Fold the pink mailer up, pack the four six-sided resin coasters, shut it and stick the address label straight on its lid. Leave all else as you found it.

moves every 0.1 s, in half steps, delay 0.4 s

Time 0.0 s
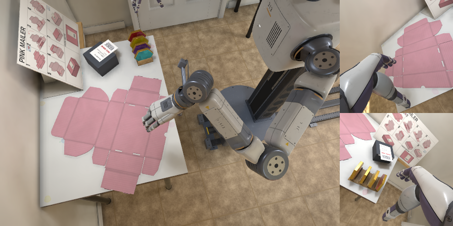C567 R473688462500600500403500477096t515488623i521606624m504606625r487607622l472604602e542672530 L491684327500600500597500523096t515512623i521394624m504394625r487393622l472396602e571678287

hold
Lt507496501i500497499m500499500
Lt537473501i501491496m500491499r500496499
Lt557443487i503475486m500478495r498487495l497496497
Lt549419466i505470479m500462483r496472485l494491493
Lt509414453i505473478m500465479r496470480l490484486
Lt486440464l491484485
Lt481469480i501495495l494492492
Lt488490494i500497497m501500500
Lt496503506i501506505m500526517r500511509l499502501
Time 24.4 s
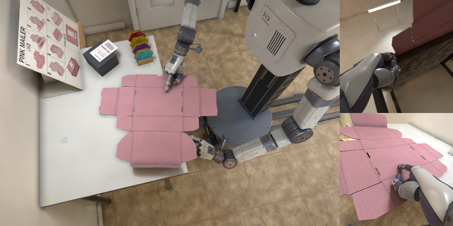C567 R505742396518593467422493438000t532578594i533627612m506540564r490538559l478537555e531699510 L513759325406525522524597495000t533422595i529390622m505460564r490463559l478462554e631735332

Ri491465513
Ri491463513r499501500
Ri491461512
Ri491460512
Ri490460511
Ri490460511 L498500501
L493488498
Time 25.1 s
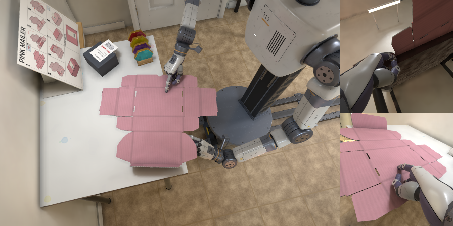C567 R505742396518592466422492438000t532578594i532624614m506540564r491537558l478537555e531699510 L513759325406525522524597495000t533422595i529390622m505460564r490463559l478462554e631735332

L482466491499502498500
L479442492500502494500
L485426501498504486500
L494420521495504478500
L497418543493504473500
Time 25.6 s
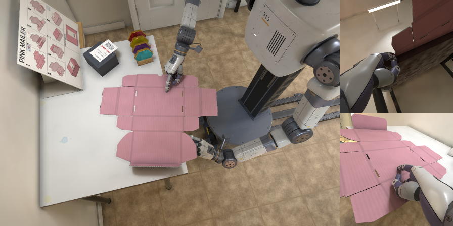C567 R505741396517592465422491438000t532578594i531622615m506540564r490538558l478537555e531699510 L513758325406525522524597495000t533422595i529390622m505460564r490463559l478462554e631735332

L491428564493506466500
L484448579490506463500
L477464585490500461500i502496498
L479476585487490460500i503496498
Ri491463509 L487486582486474463500i504494497
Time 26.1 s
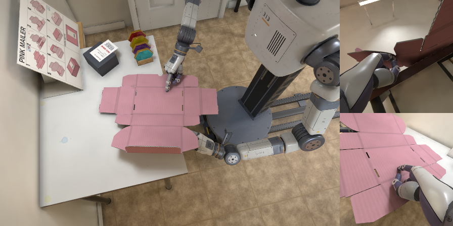C567 R505740396517592464422490438000t532578594i531621616m506540564r490538558l478537555e531699510 L510741328411539524538592491000t533422595i527393623m505460564r490463559l478462554e640730322

L498500577483452468500i504494497e452536547
Ri491463509 L502506571482442472500i504496498e460574616
Ri491463509 L501506563484444476500i500500501e457574640
L497506543486458483500i499503502
L497506522492478490500t501501500
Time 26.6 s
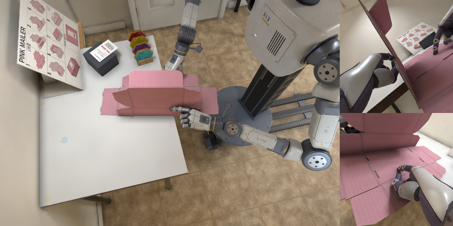C567 R505741396517592465422490438000t532578594i530619617m506540564r490538558l478537555e531699510 L507732347427567514566574487000t533422595i527391621m505460564r490463559l478462554e633720302

Li499502501
Lt502502500
hold
L494506500498504501500t503502501
L491506484504520507500
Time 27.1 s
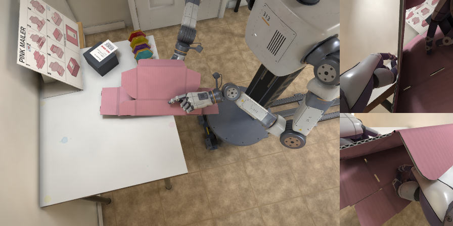C567 R505741396517592464423490438000t532578594i530618617m506540564r490538558l478537555e531699510 L509733358441578479578561509000t531421594i530390621m505460564r490463559l478462554e625733327

L489504466511538513500t503502502
L487504447514554518500
L486504437518560522500t500501502
L490510425519556527500
L497518419519548532500
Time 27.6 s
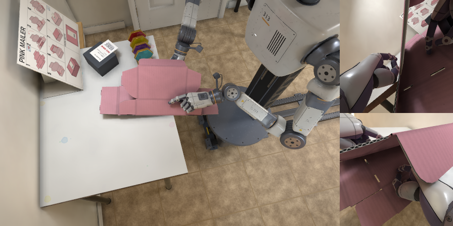C567 R505741396517592464423490438000t532578594i530618617m506540564r490538558l478537555e531699510 L509733357439577483578563506000t533422593i529390622m505460564r490463559l478462554e626732324

L518526425516532529500t499499500i500499499
L539528433512518523500i500500499
L565524449506506513500t499499499
L584516466500498500500
L583508483496492493500
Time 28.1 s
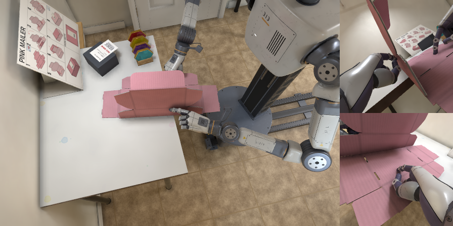C567 R505741396517592464423490438000t532578594i530618618m506540564r490538558l478537555e531699510 L506734342426562525560578483000t534423595i529390622m505460564r490463559l478462554e634719301

L566502495495492491500
L535500499496494493500i500500501
L510500499
hold
hold
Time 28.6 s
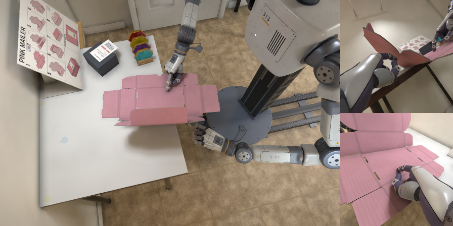C567 R505741396517592464423490438000t532578594i530618618m506540564r490538558l478537555e531699510 L521738331422554533552584483000t533422594i529390621m505460564r490463559l478462554e651717303

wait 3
L496504499
hold
Ri490464508
L498500501
hold
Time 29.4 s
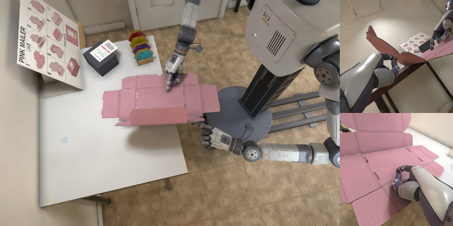C567 R505741396517592464423490438000t532578594i530618618m506540564r490538558l478537555e531699510 L528738330423557529555582483000t533422594i529390622m505460564r490463559l478462554e656715303

R507524508513500489500 L508496510506500506500
R508502510510500491500 L523488526516498518500
R508484510504500492500 L528472554520492515500
R507474508500500494500i493468505 L513450584514480498500
R499476509493500498500i496479501 L487442595503476478500i500499499
R494486515482500504500i505514499 L463454581495476464500i500500499
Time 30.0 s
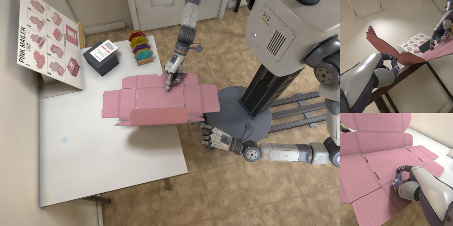C567 R505740396517592464423490437000t532578594i529617618m506540564r490538558l478537555e531699510 L528738331422556529554583484000t533422594i529390622m505460564r490463559l478462554e657715305

R492500521477500507500i505520499 L450470565490476457500
R492506526471504514500i505521498e543474541 L446484553487478454500
R493502530466510517500i504512498e574500539 L444492548487480454500
R495502531463512521500i504510497 L443498544487482454500
R503508535466520526500i503507497 L440508543488484451500
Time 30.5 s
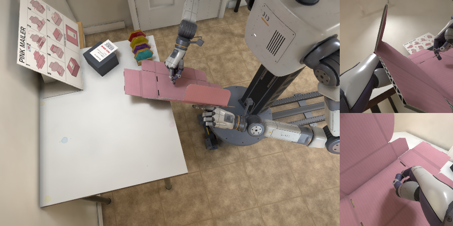C567 R506735398516589458423485438000t532577594i521582626m506540564r490538558l478537555e532693515 L529727349423560521561579499000t533422594i529390621m505460564r490463559l478462554e660722318

R511516541474530530500 L436522538492484448500
R518522543481536533500 L439532532494484449500e356496549
R524528541488538535500 L460540519498488463500e403484513
R528532535495536537500 L482550502501494479500e459484484
R534540533501536542500 L494556494503496484500e491494486
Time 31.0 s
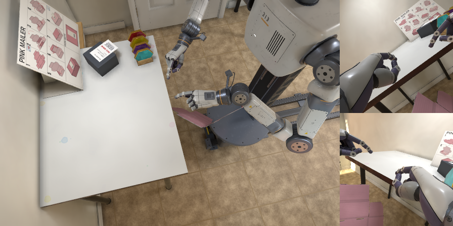C567 R503735404501577436423460451000t532578594i528607623m506540564r490538558l478537555e555697523 L517726360446584503584553504000t533422594i529390621m505460564r490463559l478462554e625732323

R540552533507534548500e667512341 L497556497502498487500
R545566529511528553500e611504363 L498546501500500487500
R540576519514514556500e537514421 L498528501i500501501
R525574498513502553500e480530471 Li501502501
R493550473508496537500e448540500 Li501505502
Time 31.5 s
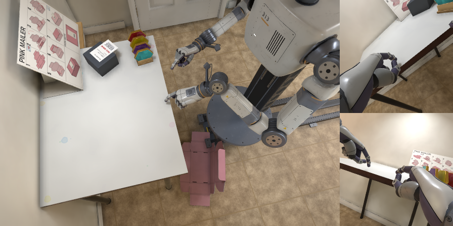C567 R508741415454561436432429481000t532578594i529610621m506540564r490538558l478537555e611713498 L507738365478598497597522512000t533422594i529390621m505460564r490463559l478462554e605730327

R472522454502494518500e442538508 Li502503502
R467506450500496506500e449530506 Li502503502
R472502461e465520503
R482502478 Li502505502
hold
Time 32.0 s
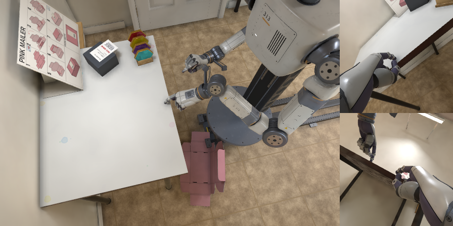C567 R516757417424539448467408479000t532578594i529610621m506540564r490538558l478537555e620718479 L507741366480598497597521512000t533422594i528388620m505460564r490463559l478462554e605730327

Li502506503
hold
Li502506503
hold
R496502499 Li502507502
R494504500
hold
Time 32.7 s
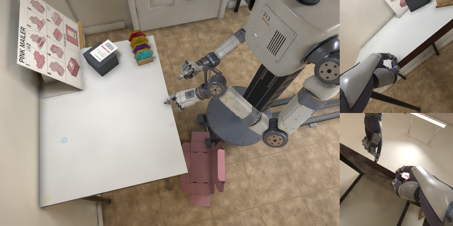C567 R510757410424537447470407479000t532578594i529610621m506540564r490538558l478537555e612723479 L507741366479598497597521512000t533422594i529388621m505460564r490463559l478462554e605730327

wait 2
R500500527e494488533 L500490500501500496500i501507503
R502498558e489476564 L503462495500502500500
R507498586e493466574 L519460475499506503500i501506502
R510494596 L542480448500510500500i499498499
R511492597 L566502420499516498500i499495498
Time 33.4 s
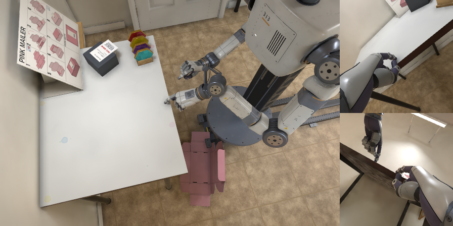C567 R510758410424537447470407479000t532578594i529610621m506540564r490538558l478537555e612723479 L507741366479598497597522512000t533422594i529389621m505460564r490463559l478462554e605730327

R508494596 L578512403498520494500
R508496596 L582524402497522484500
R508496596 L581534406495520470500
R507496586 L581552419491518459500
R506498570 L579570432488518451500
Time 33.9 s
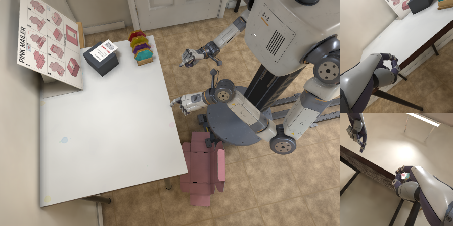C567 R512757428424537446469407479000t532578594i529610621m506540564r490538558l478537555e611715495 L512735359477597499597523507000t533422594i530394623m505460564r490463559l478462554e613728317

R504498539 L571592454487516447500
L565606466485514448500
R498500501 L559618481484512451500
L552622492484510451500
L547626502483508449500
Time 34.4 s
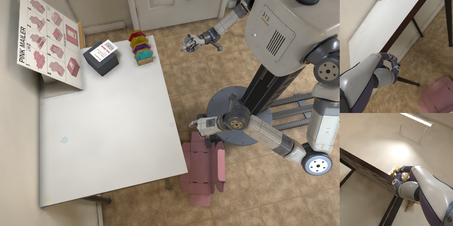C567 R514755451424537446470407478000t532578594i529610621m506540564r490538558l478537555e611705506 L534745335499600495599500489000t533422594i529391622m505460564r490463559l478462554e630715296

L544628507484506451500
L540626508483506453500
L537624509483506453500
L528604510486504463500
L521578508487502473500
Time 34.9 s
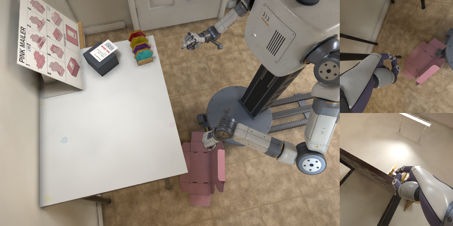C567 R515755454424537446470407479000t532578594i529610621m506540564r490538558l478537555e612705507 L551773327542589480587455482000t533422594i529391622m505460564r490463559l478462554e625717299

L511542503
L503514501497500497500
L500502500500500500500
Le496496495
hold
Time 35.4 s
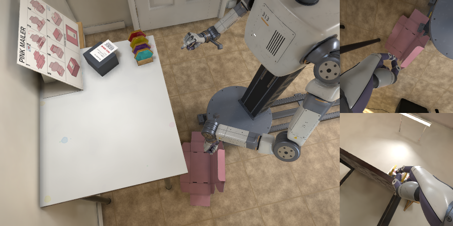C567 R515755454424537447470407479000t532578594i529610621m506540564r490538558l478537555e612705507 L562802329571562466562422488000t533422594i529391622m505460564r490463559l478462554e612725312

hold
hold
hold
hold
R503500501 L502500499
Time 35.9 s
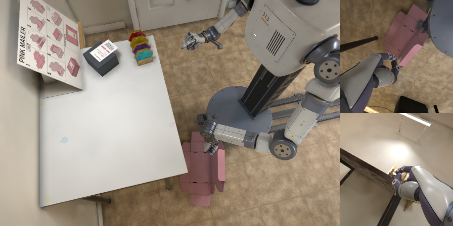C567 R515755454424537447470407479000t532578594i529610621m506540564r490538558l478537555e612705507 L563805329573558464559420489000t533422594i529391622m505460564r490463559l478462554e610725313

R504498501
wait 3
Lt500502502i499500500
Lt499515516i497501501m500502511r500502504l500501501
Lt493547531i495502502m499490540r499501529l502504513
Lt488573528i494506503m499459557r497473558l500493541
Lt486571512i495504502m498436545r497437556l494459552
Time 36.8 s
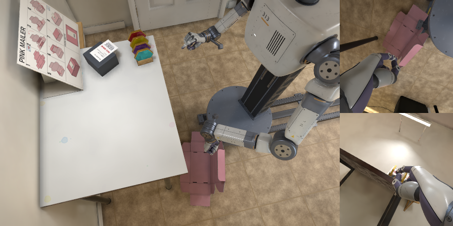C567 R515755454424537447470407479000t532578594i529610621m506540564r490538558l478537555e612704507 L563805329573558465559420489000t533422594i529391622m505460564r490463559l478462554e610725313

Lt488545499i497501501m499446520r498437531l493435533
Lt493522495m500472502l496448508
Lm500489499r500483498l498474495
Lr500490498l500490496
Ll499493497
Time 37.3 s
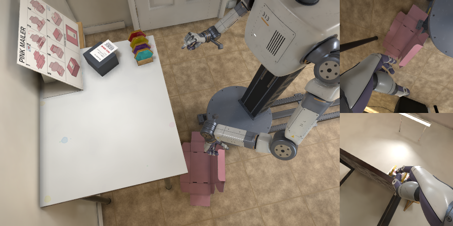C567 R515755454424537447470407479000t532578594i529610621m506540564r490538558l478537555e612704507 L563805329573558465559420489080t520498627i522395624m504412626r487423623l477441607e610725313

R500502500 Ll499495497
R500506500e500506500 L500504500e502506499
R500514500e500514500 L500514500l500498499e502516499
R500524500e501526502 L501526502e502526499
R500534500e501534502 L500534500e501536497
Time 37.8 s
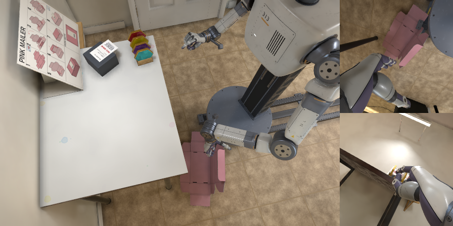C567 R515755454424537447470407479000t532578594i529610621m506540564r490538558l478537555e612704507 L563805329573558465559420489096t515512623i521396625m504393625r487394622l472398604e610725313

R500544500e500542500 L500542500e500542500
R500552500e497548497 L500550500e499544503
R500554500e497548497 L500554500e499544504
R500546500e499546498 L500548500e501544502
R500546500e500544500 L500546500e500544500
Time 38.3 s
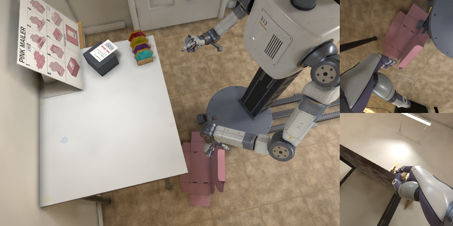C567 R515761454424537447470407479000t532578594i529610621m506540564r490538558l478537555e612709507 L563811329573558465559420489096t515512623i521396625m504393625r487393621l472396602e611730313

R500546500e500544500 L500546500e500544500
R500542500e501542502 L500542500e502542499
R500542500e502542499 L500542500e502544499
R500540500e503540501 L500540500e501542497
R500544500e500542500 L500544500e502544499
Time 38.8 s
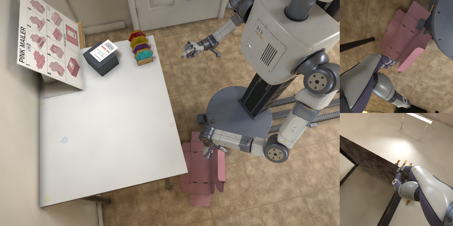C567 R515774454424537447470407479000t532578594i529610621m506540564r490538558l478537555e611722506 L563824329573558465559420489096t515512623i521396625m504393625r487393621l472396602e610741314

R500546500e500544500 L500546500e500544500
R500544500e500542500 L500542500e502544499
R500544500e500542500 L500542500e502544499
R500540500e501542502 L500542500e501542497
R500542500e503542501 L500544500e499542498
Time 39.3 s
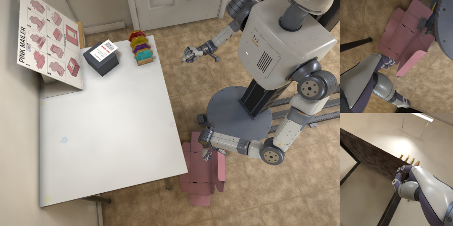C567 R515785454424537447470407479000t532578594i529610621m506540564r490538558l478537555e611733506 L563836329573558465559420489096t515512623i521396625m504393625r487393621l472396602e610753314

R500546500e500544500 L500546500e500544500
R500544500e500544500 L500544500e502544499
R500544500e500544500 L500544500e502544499
R500542500e502542499 L500542500e502544499
R500542500e500542500 L500542500e502544499
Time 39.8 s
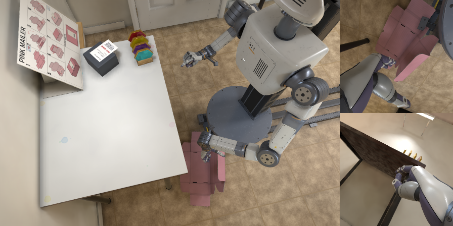C567 R515797454424537447470407479000t532578594i529610621m506540564r490538558l478537555e611744506 L563847329573558465559420489096t515512623i521396625m504393625r487393621l472396602e610764313

R500542500e500542500 L500542500e500544500
R500542500e501542502 L500542500e501542497
R500536500e503540503 L500536500e503542495
R500526500e505530503 L500526500e503536495
R500516500e503518501 L500516500e501522497
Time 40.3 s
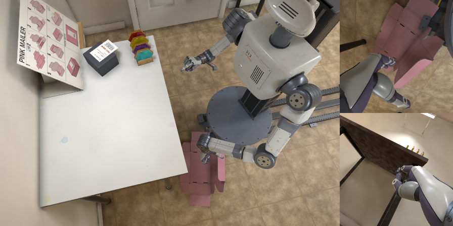C567 R515808454424537447470407479000t532578594i529610621m506540564r490538558l478537555e611756506 L563858329573558465559420489096t515512623i521396625m504393625r487393621l472396602e610776314

hold
hold
hold
hold
hold
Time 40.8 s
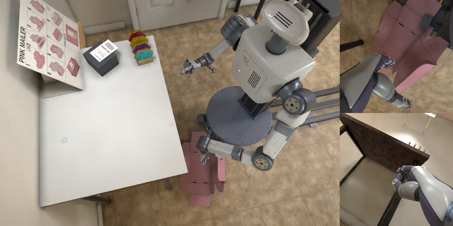C567 R515815454424537447470407479000t532578594i529610621m506540564r490538558l478537555e612764507 L563865329573558465559420489096t515512623i521396625m504393625r487393621l472396602e611785313

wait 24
L507506496t500489502i500505501m500505500r500505500l500503502
L516514493i500505501
L522518491i500503500m500505500r500505500l500503502
L522516491t500495500i500498499m500505500r500505500l500504502
L520516489t500496500m500505500r500505500
L518516490t500496500m500505500r500505500l500503501
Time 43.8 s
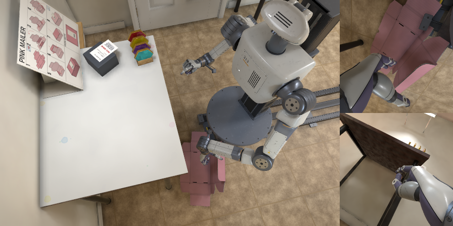C567 R515815454424537447470407479000t532578594i529610621m506540564r490538558l478537555e612765507 L564866329573558465559420489093t515506624i521400626m504396625r487396622l472397603e611785313

L520516489t500496500i500491498m500505500r500505500
L520516491t500496500m500505500r500505500
L520516491t500496500m500505500r500505500l501509503
L520516491t500496500m500505500r500505500l501515504
L520516489t500496500m500505500r500505500
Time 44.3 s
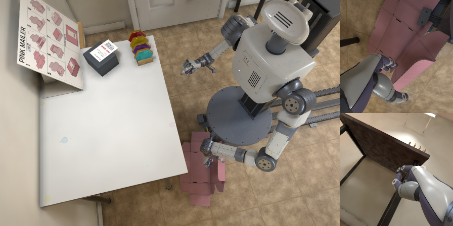C567 R515815454424537447470407479000t532578594i529610621m506540564r490538558l478537555e612765507 L569870326573558465559420489078t515498625i521405627m504404625r488404621l472403606e615785312

L520516491m500505500r500505500l500507501
L518516492t500497500m500505500r500505500l500504500
L516514493499500498500t500497500m500505500r500505500l500503500
L509508495t500497500m500505500r500505500l500503500
Lt500497500m500505500r500505500l500504500
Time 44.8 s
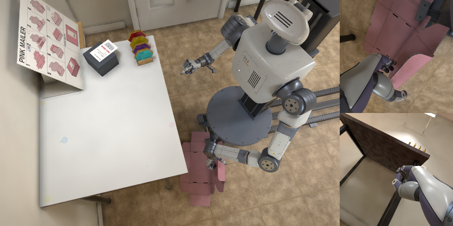C567 R515815454424537447470407479000t532578594i529610621m506540564r490538558l478537555e612765507 L574874323573558465559420489072t515492625i521398625m504412625r488412621l473417610e618785311

Lt500497500m500505500r500505500
Lt500497500m500505500r500505500l500504500
Lt500497500m500505500r500505500l500504500
Lt500497500m500505500r500505500l500504500
Lt500497500m500505500r500505500l500504500
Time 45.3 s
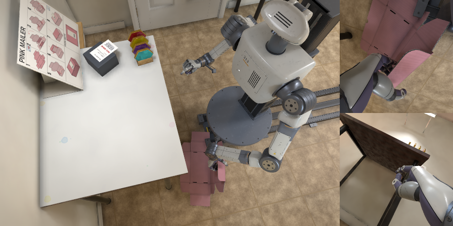C567 R515815454424537447470407479000t532578594i529610621m506540564r490538558l478537555e612765507 L577877322574557464558419490064t515487625i521398625m504420625r488420621l473423609e620785311

Lt500496500m500505500r500505500l500504500
Lm500505500r500505500l500505500
Lt500496500m500505500r500505500l500505500
Lt500496500m500505500r500505500l500506500
Lt500496500m500505500r500505500l500506500
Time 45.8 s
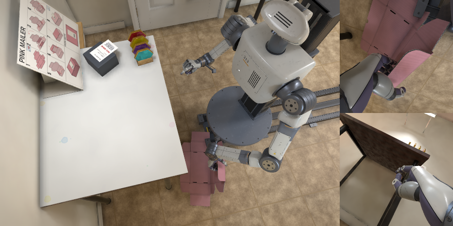C567 R515815454424537447470407479000t532578594i529610621m506540564r490538558l478537555e612765507 L577877322574558464558419490056t515484625i521398625m504427625r488427621l472428609e620785311

Lt500496500m500505500r500505500l500506500
Lt499496500m500505500r500505500l500506500
Lt499496500m500505500r500505500l500506500
Lt500495500m500505500r500505500l501506500
Lt500495500m500505500r500505500l501505500
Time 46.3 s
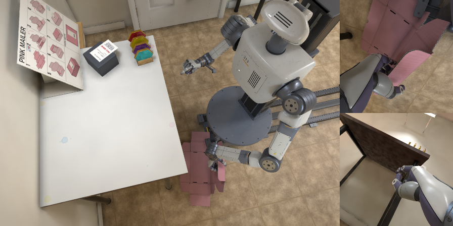C567 R515815454424537447470407479000t532578594i529610621m506540564r490538558l478537555e612765507 L577877322574558464558419490046t516477625i521398625m504436625r488436622l472438610e620785311

Lt500495500m500505500r500505500
Lt500495500m500505500r500505500
Lt500495500m500505500r500505500
Lt500495500m500501500
Lt500495500
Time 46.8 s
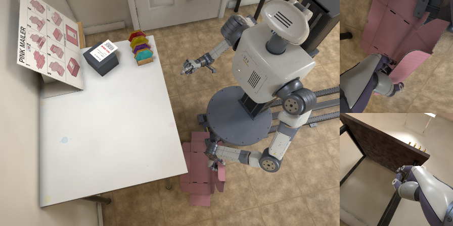C567 R515815454424537447470407479000t532578594i529610621m506540564r490538558l478537555e612765507 L577877322574558464558419490036t515471625i521398625m504443625r488443622l472446610e620785311

Lt500495500
hold
Lt501490496i500504501m500503498r500478500l500478500
Lt502480491i500510502m500506497
Lt503474487i500513503m501509496
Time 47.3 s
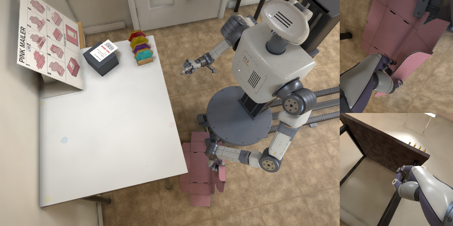C567 R515815454424537447470407479000t532578594i529610621m506540564r490538558l478537555e612765507 L577877322574558464558419490026t515464625i521398625m504447626r488449622l473447610e620785311

Lt503477489i500508501
Lt503480490m501512494
Lt503481491i500501500r500502499
Lt503490497i501495499m500505497r500505500l500506500
Lt505481492i501506500m501510494r499508500l499510500
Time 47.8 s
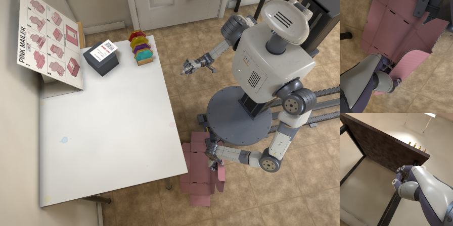C567 R515815454424537447470407479000t532578594i529610621m506540564r490538558l478537555e612765507 L577877322574557464558419489014t515457623i520411629m504445626r488427622l473426610e620785311

Lt506477488i502513500m501511494r499509499
Lt506477489r500510498l500508500
Li501512499r501509497l501506499
Lt505479490i500512499m500513494r501509498
Li499512498r501508498
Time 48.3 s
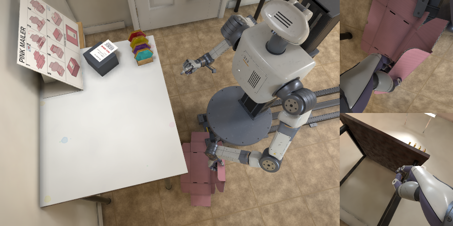C567 R515815454424537447470407479000t532578594i529610621m506540564r490538558l478537555e612765507 L577877322574558464558419489014t516457623i521412628m504444626r487432622l472431610e620785311

Lt504479490i499512498r501509497l500501500
Li499512497m499513494r501507497
hold
hold
Li499511495
